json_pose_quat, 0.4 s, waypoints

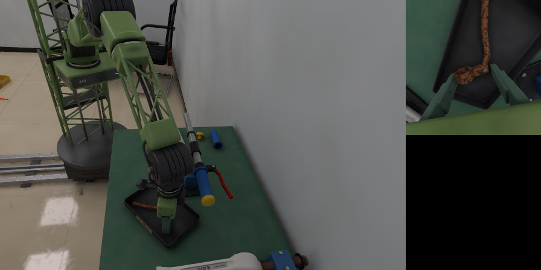R 1064 -184 15, 0 0 -100, -72 69 0, 71. Camera 1390 -451 694, -52 58 -63, 68 73 12
{"arm": {"position": [1.064, -0.184, 0.015], "rotation": [0.001, -0.391, 0.920, 0.002], "gripper": 0.071}}

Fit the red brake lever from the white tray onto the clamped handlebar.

{"arm": {"gripper": 0.078}}
